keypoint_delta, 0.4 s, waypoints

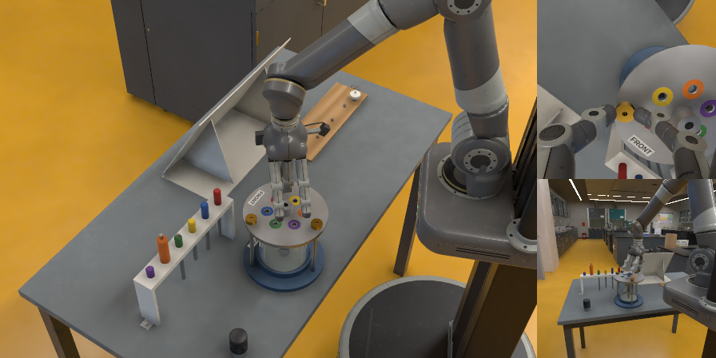R 38 1224 1161, 0 100 0, 15 0 -99, 21, tips 0 -25 176, 30 125 156, 0 19 178, -30 126 155. Base. Camera 1431, 0 73 69, 100 0 0

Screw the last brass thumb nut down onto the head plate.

R498500500522500481478500520t500512496i500502498m500486495r500500500 B500500500
